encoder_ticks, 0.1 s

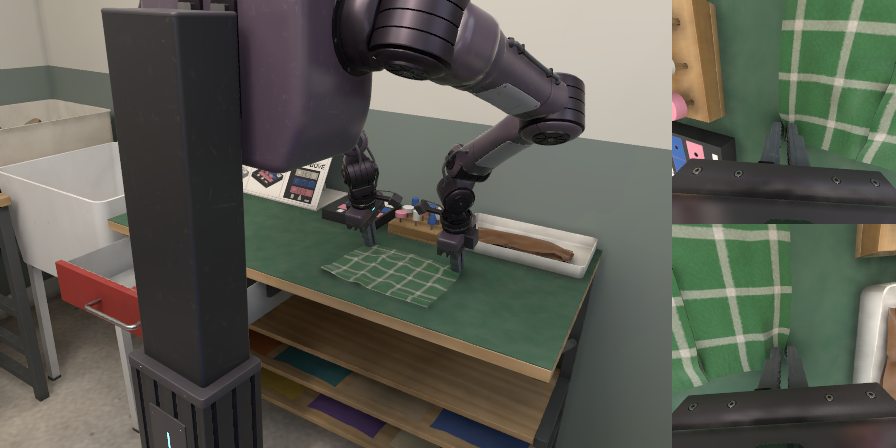R joints 67 22 -107 69 -43 -24 40, 566 -113 838, 33 1 -94, 94 4 33, 8. L joints 66 24 -107 71 -43 -26 44, 561 127 838, 33 1 -94, -94 -4 -33, 7. Torso joints 877. Base. Camera -527 -546 1404, 75 54 -38, 59 -81 2
2808,2301,827,2829,1560,1776,2501,8,2801,2326,836,2852,1555,1751,2547,7,877,0,0,2048

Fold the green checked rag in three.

2808,2289,834,2804,1539,1800,2498,9,2801,2316,843,2830,1536,1774,2544,9,877,0,0,2048
